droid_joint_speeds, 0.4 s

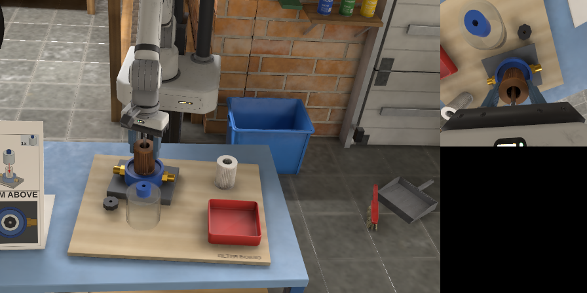R joints -4 30 99 0 51 -160, 603 41 131, 0 0 -100, -26 -96 0, 54. Torso joints 459. Base. Camera 1703 205 972, -81 2 -59, -4 99 10

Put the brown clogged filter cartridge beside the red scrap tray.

[0.00, -0.08, -0.06, 0.00, 0.14, 0.00, 0.60, 0.000, 0.000, 0.000, 0.000]
